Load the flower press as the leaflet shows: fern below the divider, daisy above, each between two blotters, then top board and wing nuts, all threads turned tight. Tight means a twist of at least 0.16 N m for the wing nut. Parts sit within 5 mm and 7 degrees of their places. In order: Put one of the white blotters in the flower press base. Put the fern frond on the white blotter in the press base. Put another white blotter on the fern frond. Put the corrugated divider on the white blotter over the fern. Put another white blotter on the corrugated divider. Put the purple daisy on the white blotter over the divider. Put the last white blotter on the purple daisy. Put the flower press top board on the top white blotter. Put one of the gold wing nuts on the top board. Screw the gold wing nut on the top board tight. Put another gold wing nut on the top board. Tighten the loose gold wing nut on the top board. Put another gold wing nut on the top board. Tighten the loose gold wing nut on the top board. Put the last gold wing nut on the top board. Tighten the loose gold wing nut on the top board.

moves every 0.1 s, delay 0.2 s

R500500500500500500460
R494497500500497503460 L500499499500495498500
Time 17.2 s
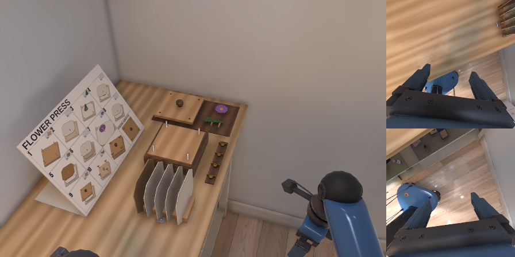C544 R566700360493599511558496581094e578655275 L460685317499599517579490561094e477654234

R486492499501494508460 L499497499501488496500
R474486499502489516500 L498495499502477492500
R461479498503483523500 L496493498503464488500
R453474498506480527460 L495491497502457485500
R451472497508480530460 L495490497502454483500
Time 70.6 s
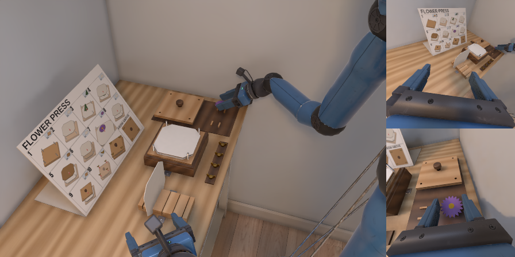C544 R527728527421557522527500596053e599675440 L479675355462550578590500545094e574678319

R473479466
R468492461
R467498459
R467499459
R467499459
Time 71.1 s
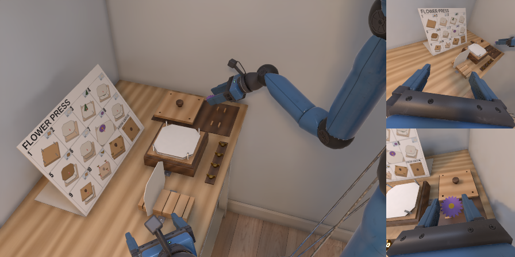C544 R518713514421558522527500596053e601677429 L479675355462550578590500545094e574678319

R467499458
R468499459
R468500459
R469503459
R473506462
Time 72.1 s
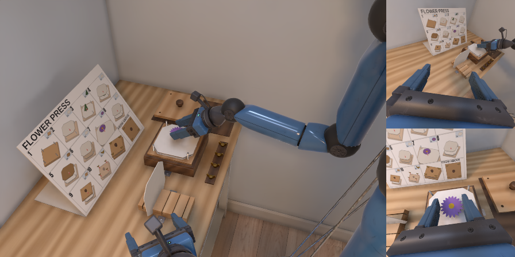C544 R485716471421557522527500596053e603678423 L478675355462550578590500545094e574678319

hold
hold
R500508500
R500516500500500499500
R501516500
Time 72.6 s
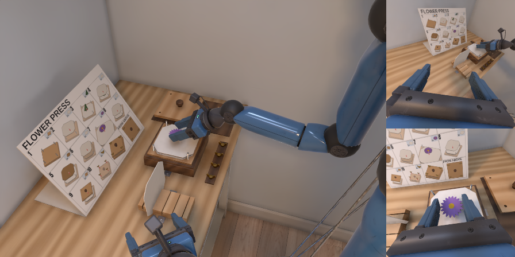C544 R485716471421557522527500596053e603678423 L479675355462550578590500545094e574678319

R501512500500500500511
R500507500
R500502500
hold
hold
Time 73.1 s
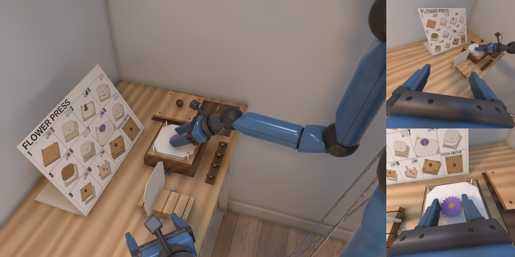C544 R485723471421558522527500596053e602678423 L479675355462550578590500545094e574678319

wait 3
R500491500
R500480499500498500460
R498468494500492499460
R496463488500485498460
R493472478500473498500
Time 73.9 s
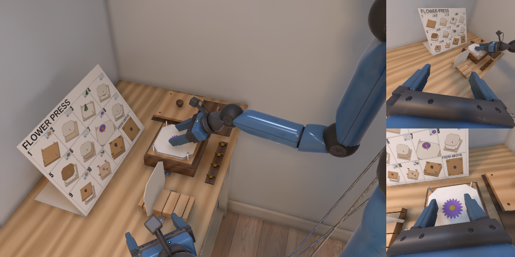C544 R485719471421558521525500597064e603678423 L479675355462550578590500545094e574678319

R491484469500462498467
R491489467501458499500
R493491467501457499500
R495497466501456498500
R496502468501456498500
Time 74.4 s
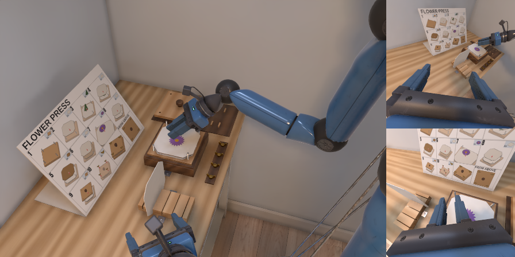C544 R481706458423561479472498596020e594677428 L479675355462550578590500545094e574678319

R497508470500458498500
R498511472500461497500
R499509479501470498500
R500505487501480499500
R501502493500490499500
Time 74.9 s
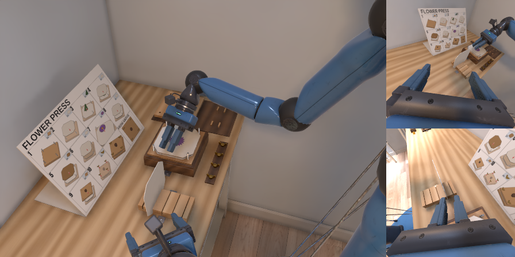C544 R480708442458563435416499554020e571668441 L479675355462550577590500545094e574678319

R501500498
hold
hold
R498504496
R496508492
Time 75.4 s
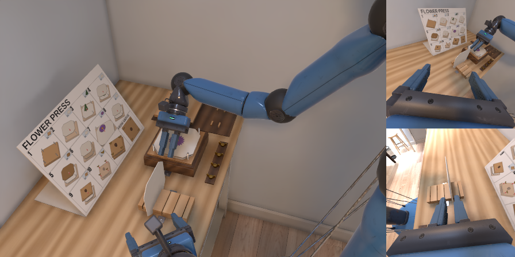C544 R479710437477564427405500531020e564664443 L479675355462550578590500545094e574678319

R495511488
R496512487
R497510488
R498507491
R498504495
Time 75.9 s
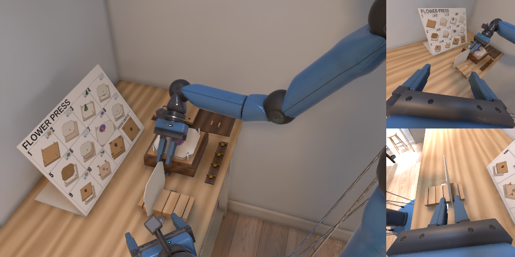C544 R478714433477564427405500531020e563664442 L478675355462550578590500545094e574678319

hold
hold
R500499500500500500480
hold
hold
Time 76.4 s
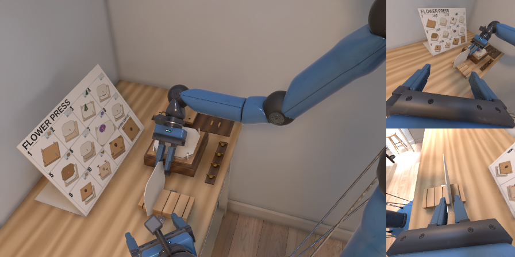C544 R477717430476564427405500531020e562664441 L479675355462550578590500545094e574678319

hold
R500500501
hold
hold
R500490500
R500479500501500501500
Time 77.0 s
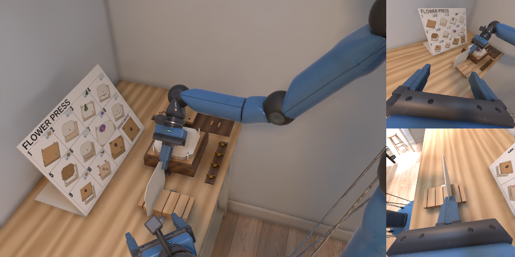C544 R477717430477564427405501531000e562664441 L479675355462550578590500545094e574678319

R503468501501500504500
R506459502502500507500
R510453502503500509500
R511451503503500511500
R512453509504500516500
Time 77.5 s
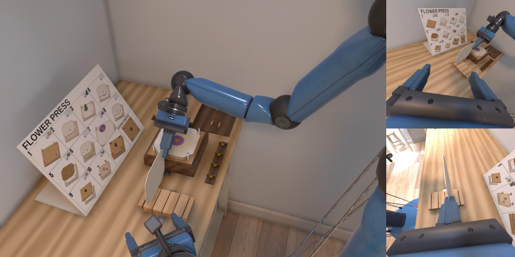C544 R479701431472564429405493531000e567667439 L478675355462550578590500545094e574678319

R513459517506499520500
R513477532508499526500
R512496545510499531500
R512508549511499533500
R512513548512499533500
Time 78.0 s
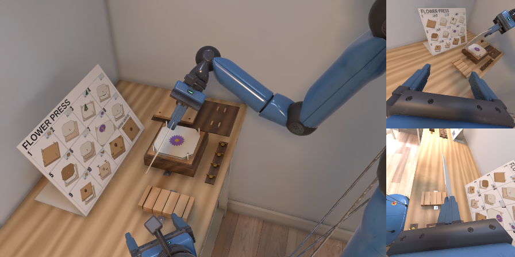C544 R484682439452559435413460528000e578672438 L479675355462550578590500545094e574678319

R511521544513499531500
R510528540514498528500
R510533536514498525500
R510536533514498523500
R510536531515498523500
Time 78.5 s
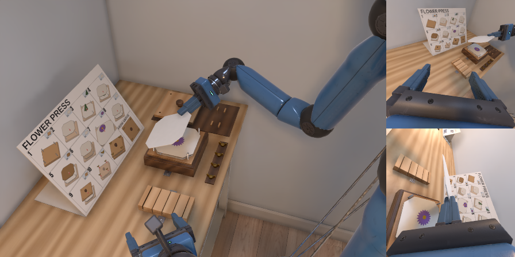C544 R491693466424534445455411508000e589674439 L479675355462550578590500545094e574678319

R510534529514498521500
R508526523511499516500
R505517515507499511500
R502508507504500505500
R501502501502500501500
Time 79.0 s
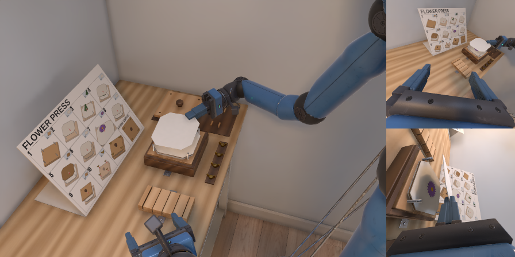C544 R496709481416516448489401487000e587671449 L479675355462550578590500545094e574678319

hold
hold
R500508500
R500515500
R499515500
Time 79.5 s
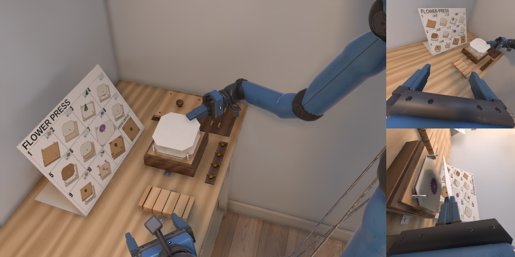C544 R497712482416514448494402483000e586670452 L479675355462550578590500545094e574678319

R499513500499500500500
R500512500
R501510500499500500512
hold
hold
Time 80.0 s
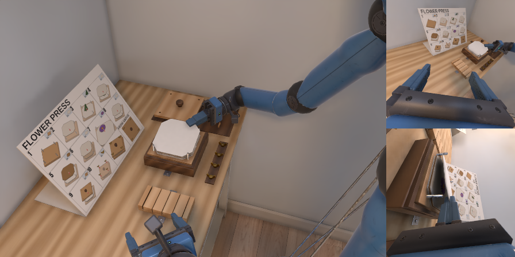C544 R496719482416513448494401485000e583667457 L479675355462550578590500545094e574678319

R500500500
hold
hold
hold
hold
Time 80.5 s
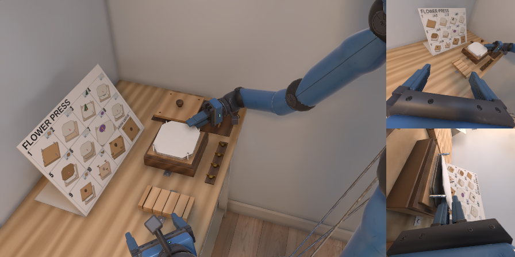C544 R497720482416513448494401485012e582666458 L479675355462550578590500545094e574678319

R505500507502500499500
R511499514505500499500
R512491515507500498500
R509484514508500496540
R505477515503504490500
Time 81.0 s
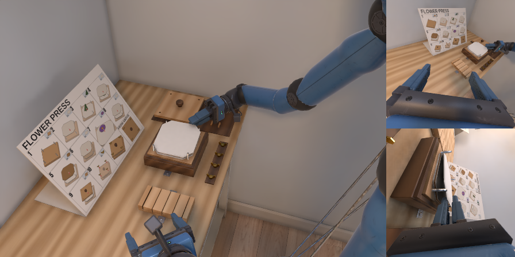C544 R499720485416516449493402481012e583666459 L478675355462550578590500545094e574678319

R501475517496510484500
R498485521485517479500
R496498525474523477500
R496506526470526478500
R496506527469528480500
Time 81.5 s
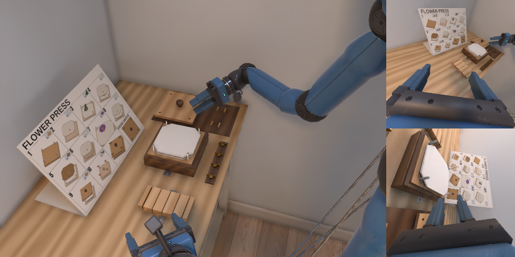C544 R501710495416535459467406488032e589671451 L479675355462550578590500545094e574678319

R496505527469529483500
R496505527470531485500
R496505526470532486500
R497505526470533489500
R497505527471534492500
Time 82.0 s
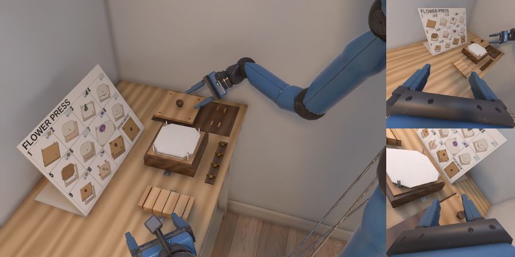C544 R499714511415549483453442567052e588670453 L479675355462550578590500545094e574678319

R496506528471535494500
R494509526473533497500
R491513523478529499500
R490516514487517500500
R491516505496506500500
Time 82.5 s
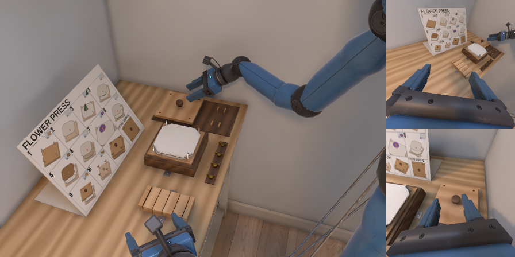C544 R496718526418557507504493600052e586669454 L479675355462550578590500545094e574678319

R494510501
hold
hold
hold
R496505501
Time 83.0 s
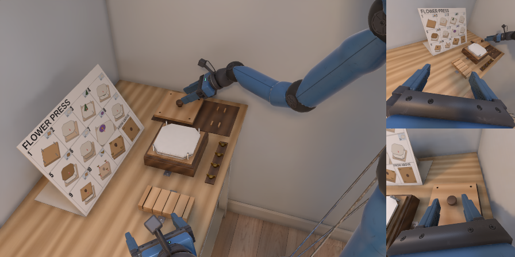C544 R492723528419557511514500599052e582667457 L478675355462550578590500545094e574678319

R490512502
R486516502
R485518502
R488515502
R491510501
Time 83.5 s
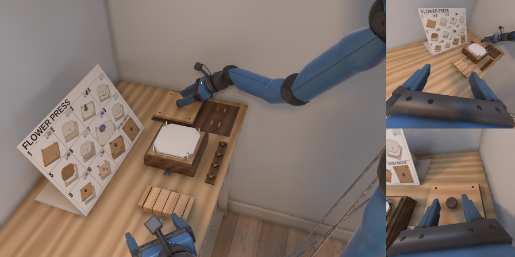C544 R489728529419557511514500599052e578664461 L479675355462550578590500545094e574678319

hold
R499501500
hold
R500499500500500500466
hold
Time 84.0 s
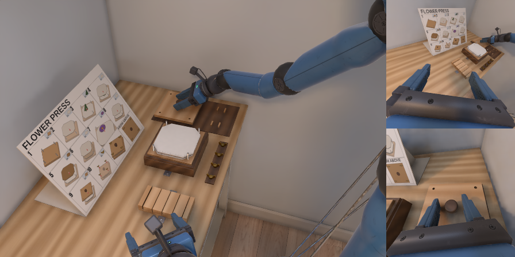C544 R485732529419557511514500599052e573658467 L479675355462550578590500545094e574678319

hold
hold
hold
hold
hold
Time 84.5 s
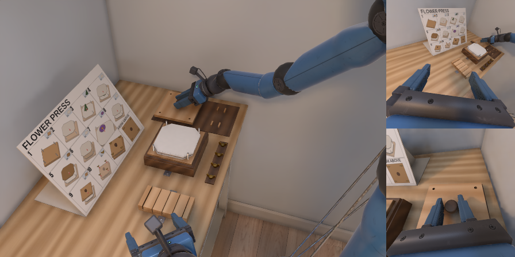C544 R484732529419557511514500599030e573658467 L479675355462550578590500545094e574678319

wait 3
R503491498
R506480496
R509468494
R512460491
R512458484
